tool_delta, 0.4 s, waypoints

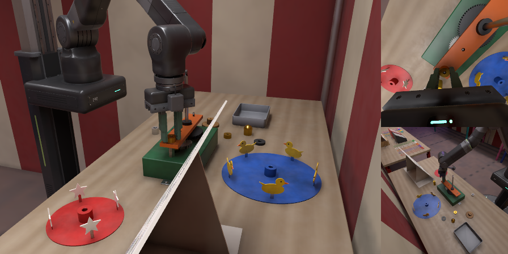R -50 314 719, 0 100 0, 90 0 44, 25. Base. Camera 426, 0 38 93, 100 1 0

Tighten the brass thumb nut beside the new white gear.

R500500499500500605475 B500501500
